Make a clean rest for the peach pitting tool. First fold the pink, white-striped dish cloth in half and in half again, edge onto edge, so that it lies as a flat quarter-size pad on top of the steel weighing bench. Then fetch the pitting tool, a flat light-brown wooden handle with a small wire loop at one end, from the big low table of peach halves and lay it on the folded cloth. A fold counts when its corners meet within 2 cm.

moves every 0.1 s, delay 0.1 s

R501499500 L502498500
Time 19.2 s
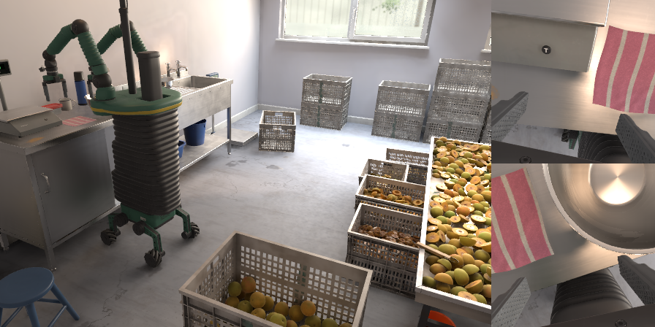C523 R247649896500600500554500584110e310534896 L202641839500600500554500584110e265531818

B497503501
B489511504
R502498499 B478522507
B468531510
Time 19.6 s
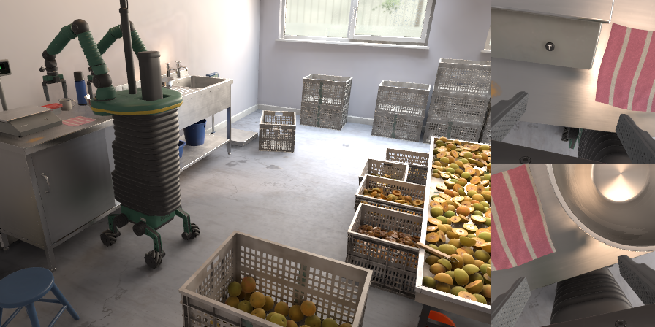C523 R248650891500600499553501585110e311534889 L204641833500600499553501585110e268531811

L501499489 B462536512
B460538513
B461537513
B465533511
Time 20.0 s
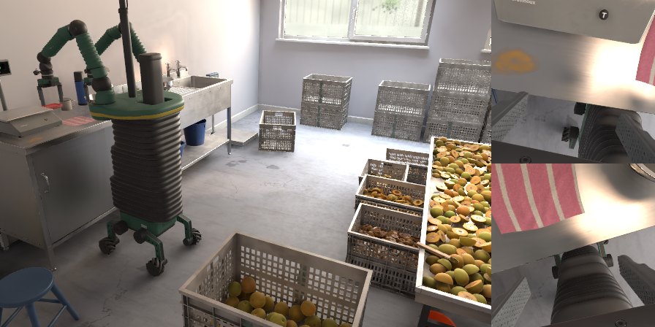C523 R252649861500600501550499587110e315534865 L210641801500600500550500587110e274531785

B473525509
B483515506
B494506502
hold
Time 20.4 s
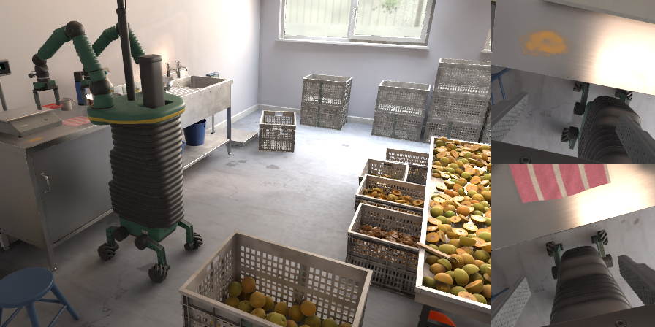C523 R255649849500600501548499588110e318534854 L214641788500600501548499588110e278531773

hold
hold
R502498496
hold
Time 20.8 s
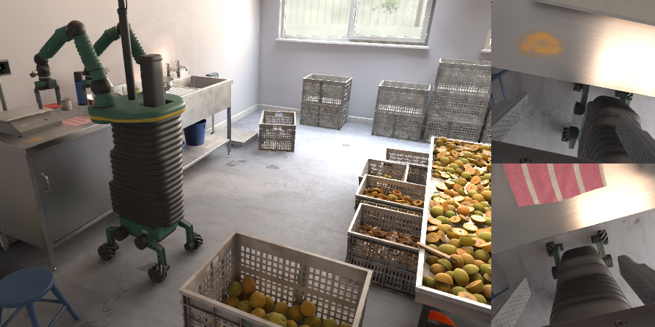C523 R255649852500600500548500588110e317534855 L214641791500600500549501587110e278531774

hold
hold
hold
hold
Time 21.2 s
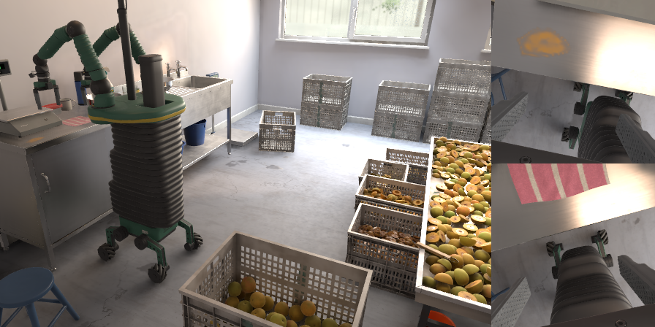C523 R254649850500600500548500588110e317534854 L213641789500600500549500587110e278531773

R501499502500499500491 L502498503500501500491
R495500508500492500500 L500501514500508500500
R487501515500485500485 L496504527500515500482
R482503519500481500500 L494505534500519500500
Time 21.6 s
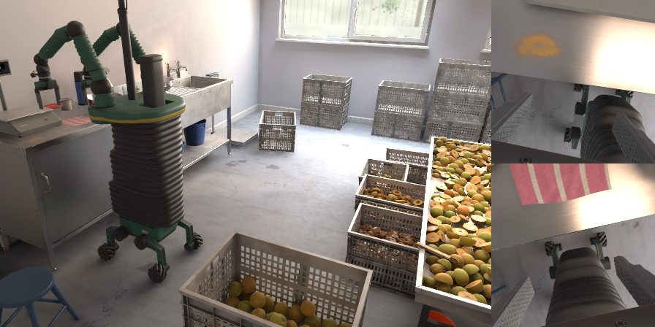C523 R252650853500600500538500593092e315535856 L213642795500600500558500581092e275532775

R482504519500481500491 L494505535500519500491
R483503519500481501500 L495504534500519501500
R484501518500481501491 L495504533500519501491
R485501518500481501500 L496504533500519500500
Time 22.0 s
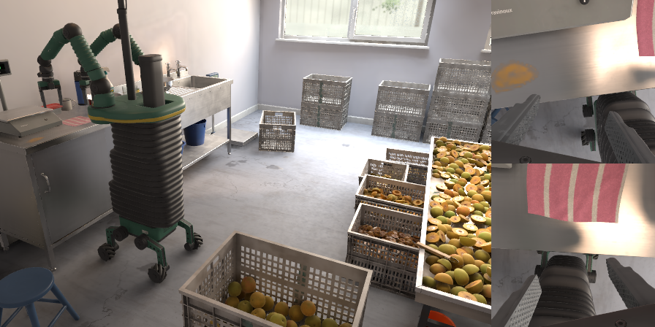C523 R244651861500600500510500599073e308539860 L210645810500600499579500562074e269535780

R484502518500481500491 L495504534501519500491
R483503519500481500500 L494505534501519501500
R483503519500481501491 L494505534500519501491
R483503518500481501500 L495505534500519500500
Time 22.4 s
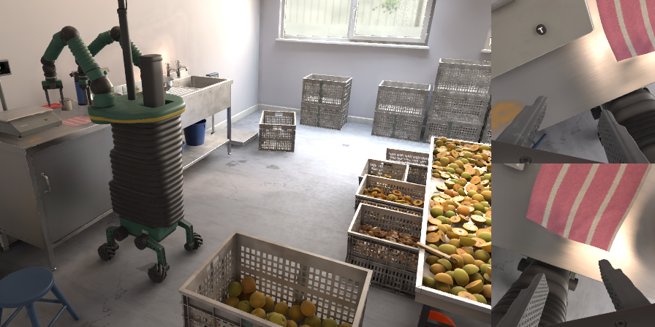C523 R236653869500600500481500598055e303543865 L207647825500600499593500537055e263540785

R484503517500481501491 L496505533501518500491
R485503516500481500500 L495506532501518501500
R485504516500481500493 L495507531500519501493
R486506516500481501500 L496509530500519500500
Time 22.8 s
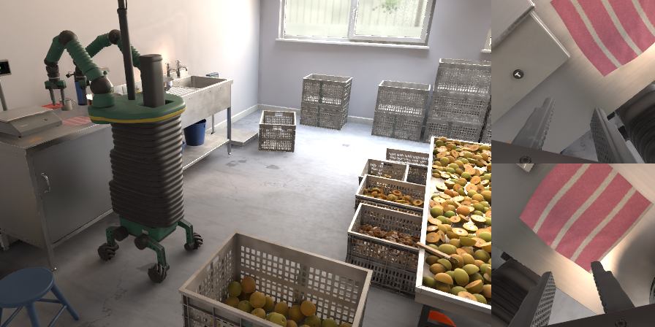C523 R229655877501600500454501589039e297549870 L205651838500600499600500510039e256546792

R485507516500481501500 L496511530501519500500
R484509517500482501500 L495514529501519501500
R484512517500481501495 L495517529500519501495
R485515516501481501500 L496520528500519500500
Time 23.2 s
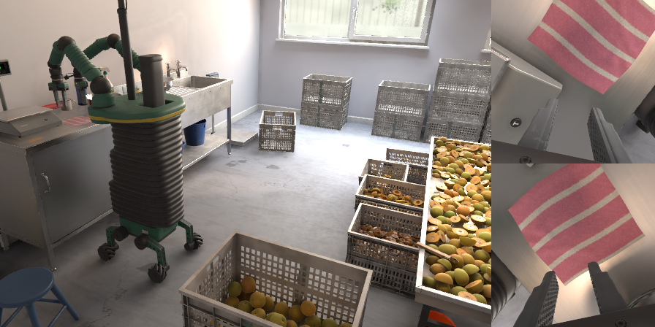C523 R222660884500600499431501573034e292556876 L203657851500600499598500481034e250555799

R486516515501481501500 L496521527501519500500
R487516514500481500500 L496522526501519501500
R488515513500483500500 L496520523501517501500
R493509508500489501500 L499512514500511501500
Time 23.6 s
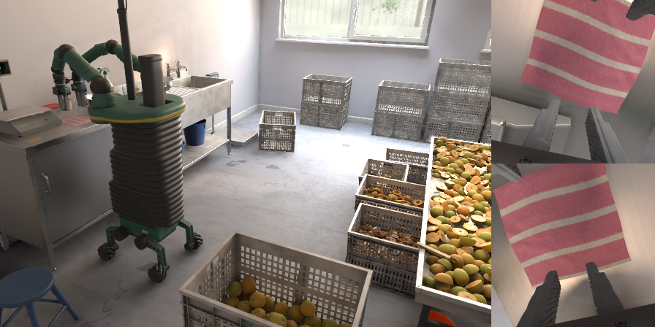C523 R216667890501600500414501551034e286566881 L201667863500600500589500455034e245567806

R499502502500496501497 L500503504500504501497
L502498499501500501497
R502497498
L501498499
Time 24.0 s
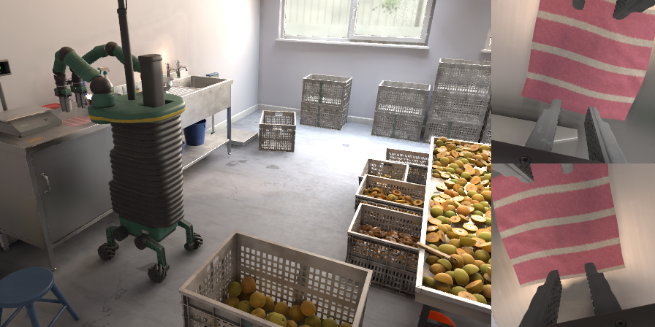C523 R215668891500600500412500548031e286567881 L201668864499600500588501452031e245567807

hold
hold
hold
hold
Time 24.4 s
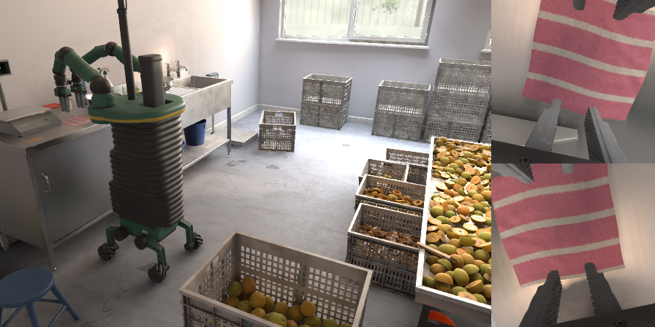C523 R215668891500600500412500548031e286567881 L200668864500600500588501452031e245568807

hold
hold
R501498499 L501498499
R502497499 L501497499
hold
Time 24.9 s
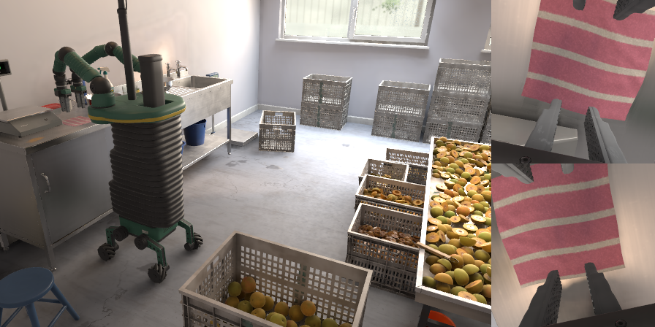C523 R215668891500600500412500548031e286566881 L200668864499600500588501452031e245567807

R501498499 L502498499
hold
hold
R503515500 L502515500500501500500
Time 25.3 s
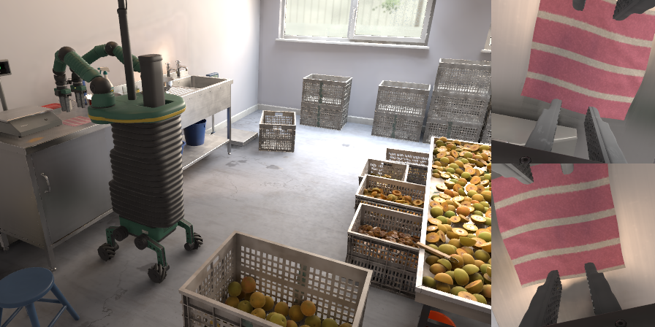C523 R215668891500600500412500548031e286566881 L201668864499600500588501452031e245567807

R504531501501501500500 L503532501
R504538502 L503538502499501499500
R503534502500501500500 L502534502
R503525501 L502525501500501500500
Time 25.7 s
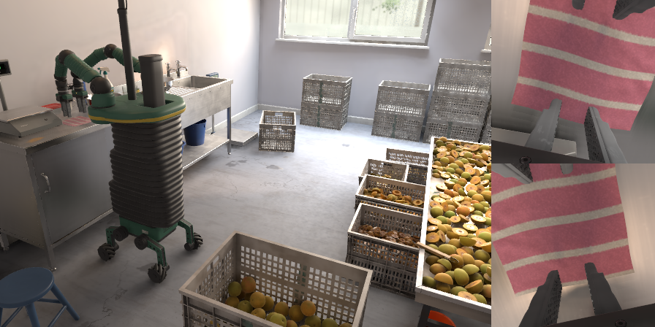C523 R216681892500600500413500549031e283573882 L201681865501600499587499451031e243576810

R502516500 L502516499
R502507499 L502507499
hold
hold
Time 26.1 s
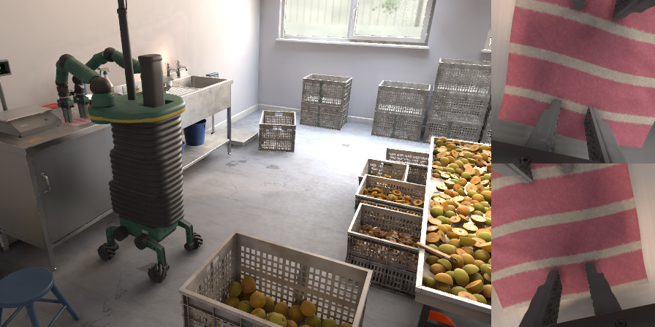C523 R217687892500600500413500549031e282576883 L202687865501600499587499450031e242578811

hold
R501499500 L500499499
R501501500 L501500499
R501502500 L501501499
R501502499 L501501499
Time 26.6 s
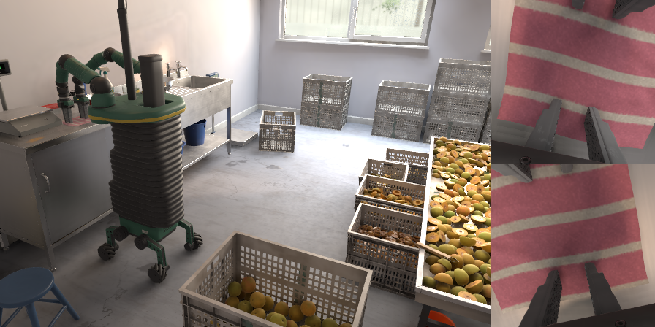C523 R217688892500600500413500549031e282576883 L202688865500600499587499450031e242579811

R502502499 L501501500
R502502499 L501502500
L501503499
R501502499500500500490 L501503499500500500490
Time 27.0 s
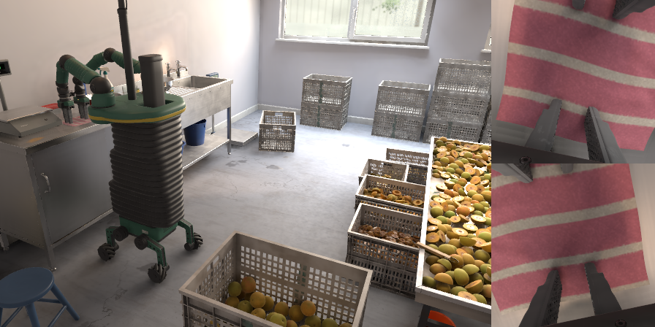C523 R217688892500600500413500549031e282577883 L202688865500600500587500450031e242579812

R501502500500500500490 L501502499500500500490
R501503500500500500490 L501502499500500500490
R501503500500500500490 L501502499500500499490
R501502500500500500490 L501502499499500499490
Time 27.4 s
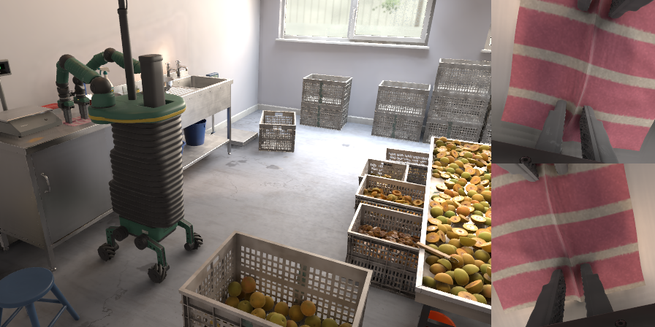C523 R217688892500600500413500549018e282577883 L202688865500600500587500450012e242579811

R500502500500500500491 L500502500499500500494
R500502500500500500494 L501502500500500500495
L501503499
L501502499
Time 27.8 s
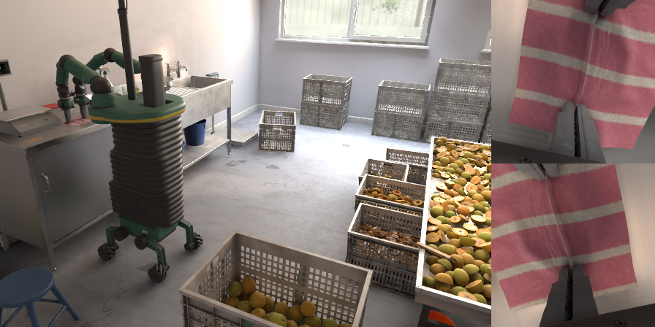C523 R217688892500600500413499549004e282577883 L202688865500600500587500450003e242579811

hold
R501503500
hold
R501502500
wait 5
L501503499
hold
L501502499
hold
R501503500
hold
R501502500
hold
L501503499
hold
L501502499
hold
R501503500
hold
R501502500
L501503499
hold
hold
L501502499
R501503500
hold
R501502500
hold
L501503499
hold
L501502499
hold
R501503500
hold
R501502500
L501503499
hold
hold
hold
R501496500 L501496500
R501487500500500499500 L500487500
R499473501 L498473501
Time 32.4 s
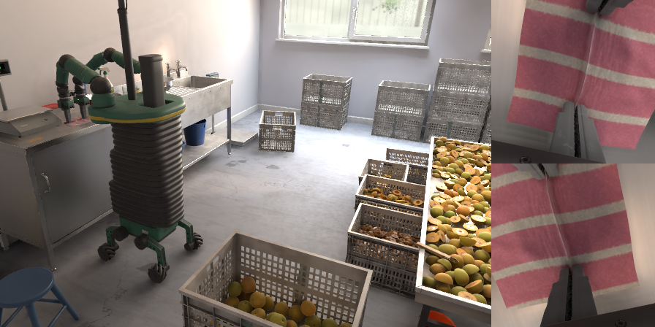C523 R217686892500600500413500549003e282575883 L201686865500600500587500450003e242578811

R498461501 L498461501
R497457501 L497456502
R496458502 L496458503
R495466503 L495466503
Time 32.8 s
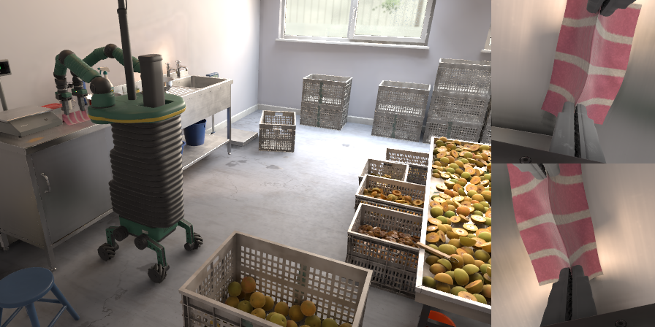C523 R215670893500600500413500549003e285568882 L199670866500600500587500450003e244571809

R496475502 L496476502
R498487501 L498487501
hold
hold
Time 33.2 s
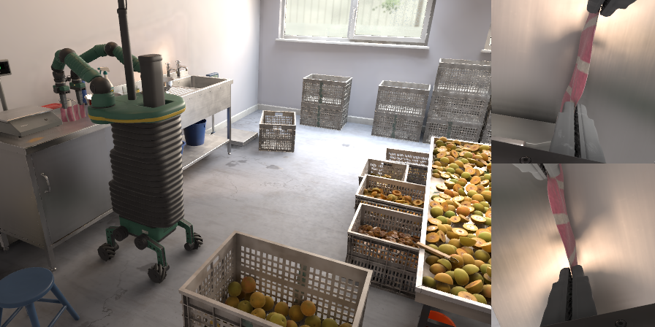C523 R213663894500600500413500549003e286567881 L198663867500600500587500450003e245570809

hold
hold
hold
hold
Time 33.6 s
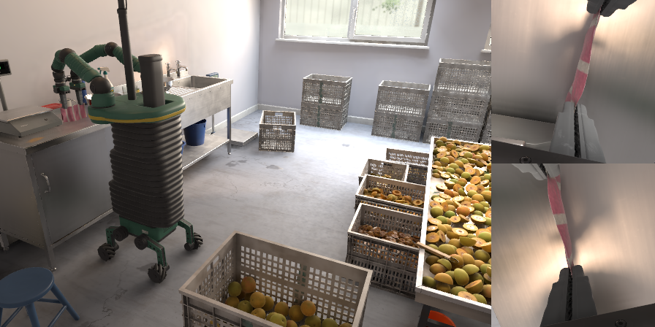C523 R213663894501600500413500549003e286567881 L198663867500600500587500450003e245570809

hold
hold
hold
hold
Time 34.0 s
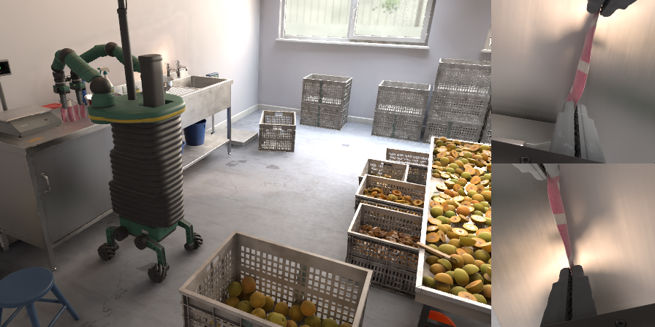C523 R213664894501600500413500549003e286567881 L198663867500600500587500450003e245570809

hold
hold
hold
Le492507495
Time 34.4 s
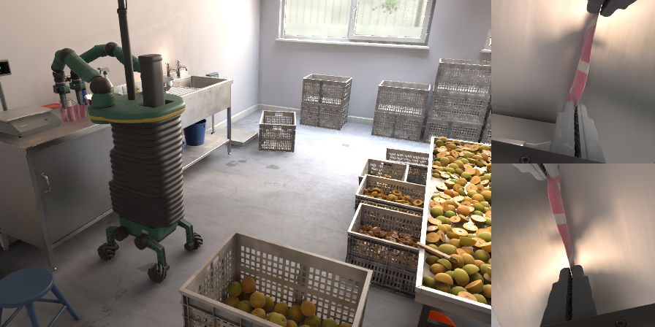C523 R213664894501600500413500549003e286567881 L198663867500600500587500450003e245570809

Le487511490
R501499499 Le486512489
Le487512490
Le487514491
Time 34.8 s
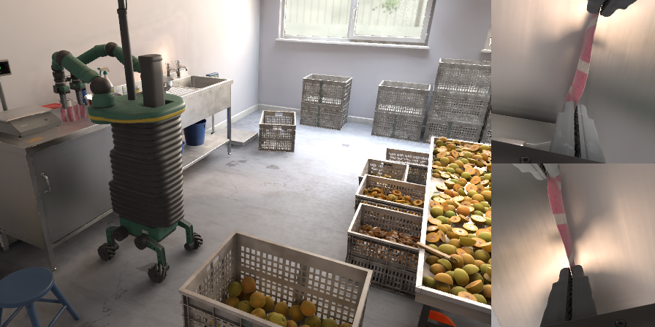C523 R213664894500600500413500549003e286567881 L198663867500600500587500450003e240573804

L502499499e487516492
Re500505507 Le492512495
Re502508515 L501499499500500500500
Re503510519
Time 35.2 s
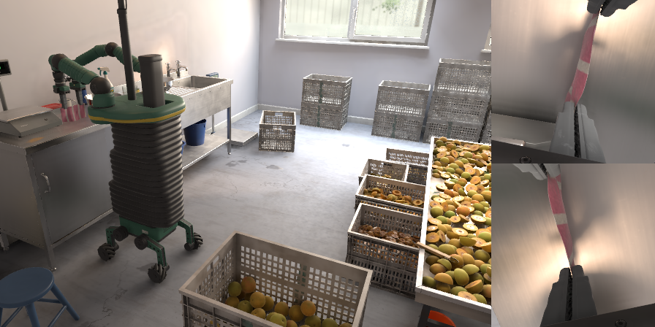C523 R213664894501600500413500549003e287568884 L198663867500600500587500451003e236577801

Re503511520
Re502513519
Re502515518
Re502517518
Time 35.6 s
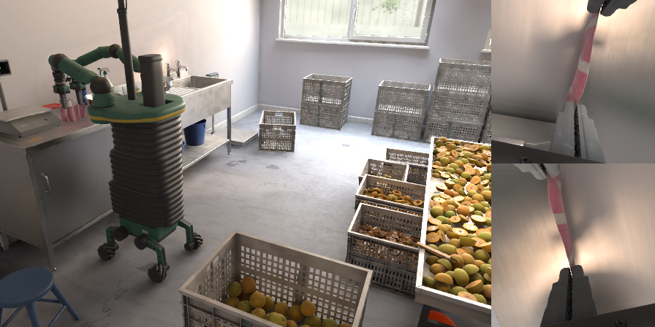C523 R213664894501600500413500549003e289572892 L198664867500600500587500450003e236577801

R503498499501500503500e507507517 L503498498501500503500
R506498497504500509500e518485513 L506497496505500509500
R509497494508500515500e525468506 L509496494508500515500
R512496493509500517500 L511496492509499517500
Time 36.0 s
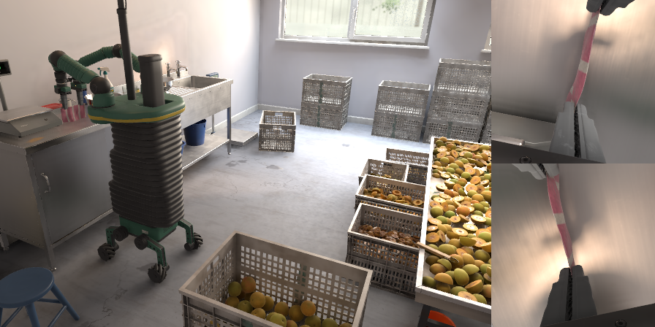C523 R215664893489599507414487549003e296567898 L199663866488599506586513451003e239567795

R513498493509500517500 L512499492509499517500
R514504492509500517500 L513504492509500517500
R516509492509500516495 L514508491509500516500e527472505
R518510491508500515500 L516509490508500515500e526479511
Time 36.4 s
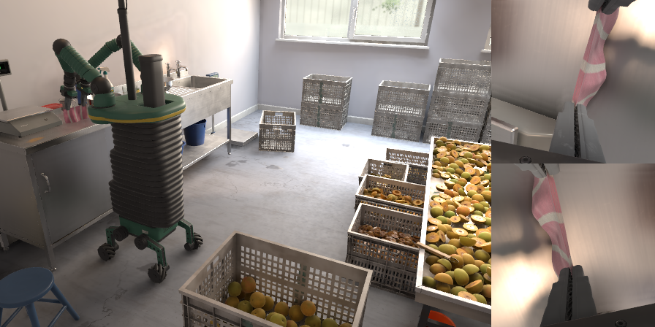C523 R220665890465591520421459545002e303552889 L205665863464591519580541455003e249552793

R519509490507501513500 L517509489507500514500
R522514489507501512500 L520514487507500513500
R523520489507501511500 L522519487506500512500
R522524488506500512500 L522523488506500511500
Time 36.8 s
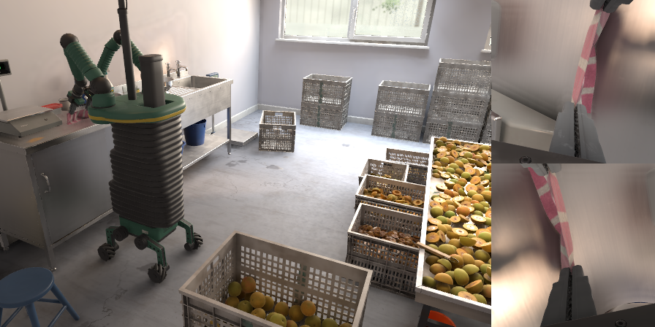C523 R230672885449581529429442540002e301550882 L214672857449581528570558459003e255550798

R523526488506500512500 L523526487506499511500
R526526485505501510500 L526526486506499510500
R528525484504501508500 L529525485505500508500
R523518487 L524518487503500505500
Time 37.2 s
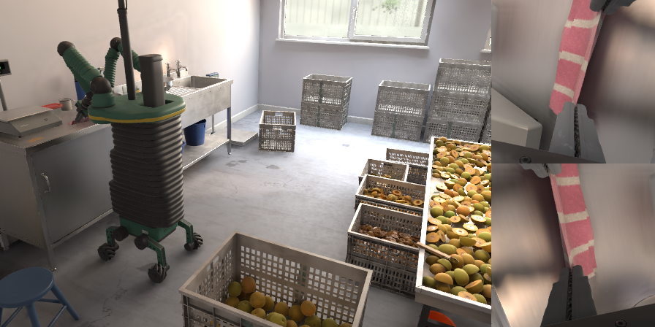C523 R240684879439571534438430535002e291564887 L225683852439571535562570465003e246563804

R512508493 L512508493
L503501498
hold
hold
R500498500501500501500
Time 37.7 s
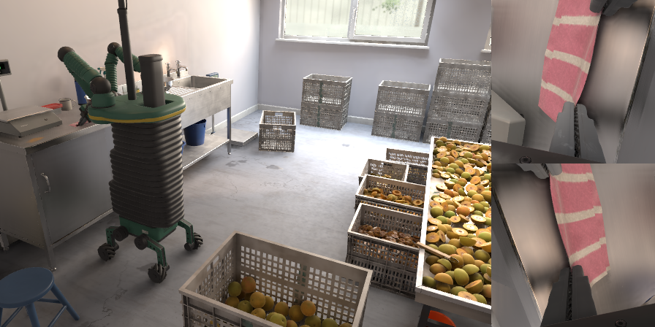C523 R243686877438570535439429535002e288568887 L228686850438570535561572466003e244567806

R501498500501500501514 L500498500500500500514
R501498500
R502497499500500500512 L501497499500500500514
R507496496499500498500 L506495496499500498500
